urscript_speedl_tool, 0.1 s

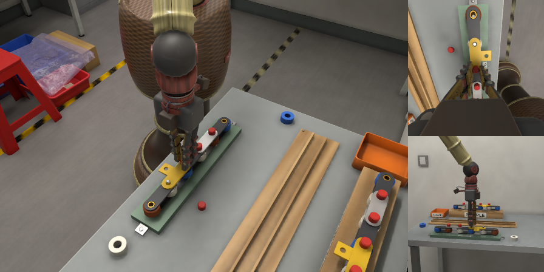R -57 616 533, 0 100 0, -84 0 55, 17. Base. Camera 1481, -1 72 70, 100 1 0

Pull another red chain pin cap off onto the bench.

speedl(in_tool([0.004, -0.014, -0.028, 0.00, 0.00, 0.00]), a=5)
rq_move(239)
set_base([0.000, 0.000, 0.00])
